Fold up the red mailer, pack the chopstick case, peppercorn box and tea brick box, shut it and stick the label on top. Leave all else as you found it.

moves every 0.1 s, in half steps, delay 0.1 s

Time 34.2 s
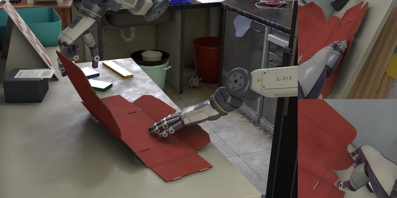C523 R455592523506600504413507451049t515504624i515591624m506544574r490540566l478539560e501565608 L526637500489599503595511472030t555396574i526357597m504346601r483356598l461380588e614563441

R595512550476498543500t499500500 Lm501511512
R590524548474498546500 Lm501512512
R587536545473500548500 Li500500499
R582546544474500546500 Lm501510510
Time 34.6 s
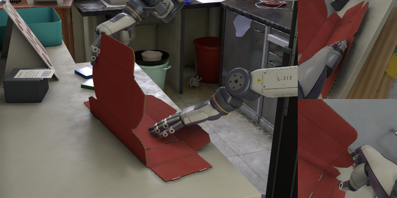C523 R472592533477597488416474453047t515504624i515589624m506544574r490540566l478539560e517572631 L526637500489599503595511472030t555396574i527357597m505346601r483356598l461379588e614563441

R577556540476498543500e623508578 Lm501511511r500499500
R574566539477498543500e618502561 Lm501512511
R573580537480500539500i500498500e612502542
R568580533484498532500 Lm501513512r500499499
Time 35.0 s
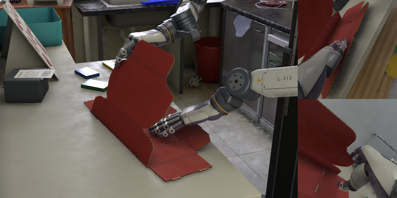C523 R486601541450582472429442461047t514504624i515588624m506544574r490540566l478539560e541574648 L526637500489599503595511472030t555396574i527357596m505346601r482355598l461379588e614563441

R544556520490498519500i500499500 Lr500498498
R512520504500498504500 Lm501513513
R476476488507500489500 Lm501514513
R452446475511500479500t501500499
